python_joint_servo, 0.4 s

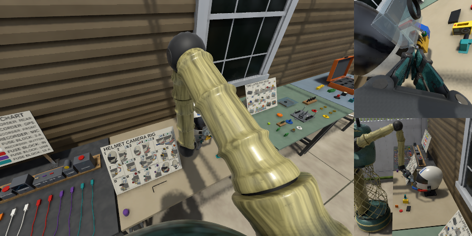R joints 116 -7 -1 119 49 62 -120, 706 -338 975, 62 -64 -46, -68 -14 -72, 5. Torso joints 826. Base. Head -15 40. Camera 132 -23 1684, 74 -20 -64, -26 -97 0
arm.servo_j([2.016, -0.118, -0.016, 2.073, 0.850, 1.078, -2.092])
arm.gripper.move(0.005)
torso.move(0.826)
base.move(0.000, 0.000, 0.000)
head.move(-0.258, 0.699)

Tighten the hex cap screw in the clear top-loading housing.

arm.servo_j([1.800, -0.101, -0.023, 2.007, 0.739, 1.703, -1.402])
arm.gripper.move(0.000)
